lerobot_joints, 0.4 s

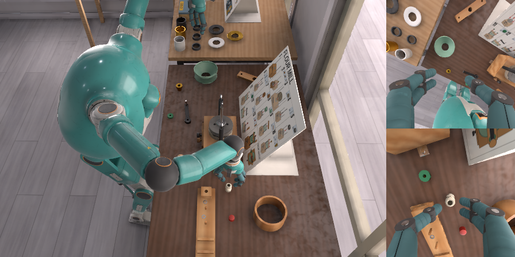R joints 111 78 -104 107 -81 65 -120, 481 -287 75, 0 1 -100, 98 -20 0, 32, tips 0 -25 145, 12 24 146, -12 24 147. L joints 7 122 43 114 -51 99 -18, 341 315 345, 0 -1 -100, 45 -89 1, 54, tips 0 36 145, 12 -35 146, -12 -35 147. Torso joints 429. Base. Camera 413 -934 1221, -6 62 -79, 100 5 -3
{"right_j1.pos": 111.3, "right_j2.pos": 78.5, "right_j3.pos": -103.6, "right_j4.pos": 107.0, "right_j5.pos": -81.4, "right_j6.pos": 65.2, "right_j7.pos": -120.3, "right_grip.pos": 26, "right_thumb_x.pos": 0.0, "right_thumb_y.pos": -25.2, "right_thumb_z.pos": 145.4, "right_index_x.pos": 11.5, "right_index_y.pos": 24.3, "right_index_z.pos": 146.4, "right_middle_x.pos": -11.5, "right_middle_y.pos": 24.2, "right_middle_z.pos": 146.5, "left_j1.pos": 7.3, "left_j2.pos": 121.8, "left_j3.pos": 42.9, "left_j4.pos": 114.0, "left_j5.pos": -50.8, "left_j6.pos": 98.7, "left_j7.pos": -18.4, "left_grip.pos": 43, "left_thumb_x.pos": 0.0, "left_thumb_y.pos": 36.0, "left_thumb_z.pos": 145.3, "left_index_x.pos": 11.5, "left_index_y.pos": -35.1, "left_index_z.pos": 146.5, "left_middle_x.pos": -11.5, "left_middle_y.pos": -35.3, "left_middle_z.pos": 146.9, "t1.pos": 428.9, "forward.pos": 0.0, "left.pos": 0.0, "turn_left.pos": 0.0}

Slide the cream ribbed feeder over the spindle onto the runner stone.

{"right_j1.pos": 107.8, "right_j2.pos": 76.7, "right_j3.pos": -104.5, "right_j4.pos": 106.3, "right_j5.pos": -84.4, "right_j6.pos": 62.2, "right_j7.pos": -119.2, "right_grip.pos": 26, "right_thumb_x.pos": 0.0, "right_thumb_y.pos": -25.3, "right_thumb_z.pos": 145.3, "right_index_x.pos": 11.5, "right_index_y.pos": 24.9, "right_index_z.pos": 146.3, "right_middle_x.pos": -11.5, "right_middle_y.pos": 24.3, "right_middle_z.pos": 146.5, "left_j1.pos": 7.3, "left_j2.pos": 121.8, "left_j3.pos": 42.9, "left_j4.pos": 114.0, "left_j5.pos": -50.8, "left_j6.pos": 98.7, "left_j7.pos": -18.3, "left_grip.pos": 43, "left_thumb_x.pos": 0.0, "left_thumb_y.pos": 36.9, "left_thumb_z.pos": 145.5, "left_index_x.pos": 11.5, "left_index_y.pos": -34.8, "left_index_z.pos": 146.4, "left_middle_x.pos": -11.5, "left_middle_y.pos": -35.3, "left_middle_z.pos": 147.0, "t1.pos": 428.8, "forward.pos": 0.1, "left.pos": 0.0, "turn_left.pos": 0.0}
